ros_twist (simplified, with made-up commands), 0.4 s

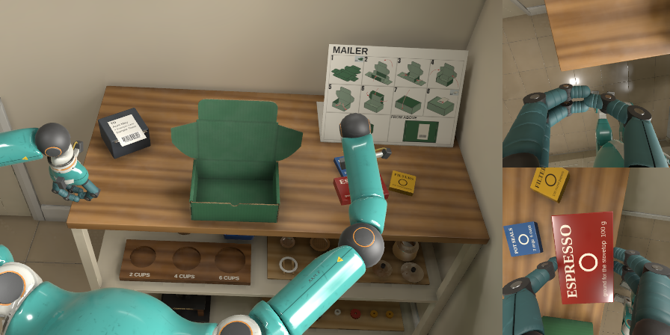R 673 -423 112, 11 -23 -97, -92 -40 -1, 74, tips 0 -47 145, 12 43 146, -12 44 146. L 416 253 149, 14 -1 -99, 1 -100 1, 0, tips 0 6 129, 12 -3 130, -12 -3 130. Base. Camera -344 -314 1234, 66 12 -74, 23 -97 4

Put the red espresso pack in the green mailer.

right_twist: {linear: {x: -0.041, y: 0.224, z: 0.029}, angular: {x: 0.01, y: 0.02, z: 0.94}}
right_gripper: {position: 0.059}
right_thumb: {thumb_x: 0.000, thumb_y: 0.000, thumb_z: 0.000}
right_index: {index_x: 0.000, index_y: 0.000, index_z: 0.000}
right_middle: {middle_x: 0.000, middle_y: 0.000, middle_z: 0.000}
left_twist: {linear: {x: 0.000, y: 0.000, z: 0.000}, angular: {x: 0.00, y: 0.00, z: 0.00}}
left_gripper: {position: 0.000}
left_thumb: {thumb_x: 0.000, thumb_y: 0.000, thumb_z: 0.000}
left_index: {index_x: 0.000, index_y: 0.000, index_z: 0.000}
left_middle: {middle_x: 0.000, middle_y: 0.000, middle_z: 0.000}
cmd_vel: {linear: {x: 0.000, y: 0.000}, angular: {z: 0.000}}
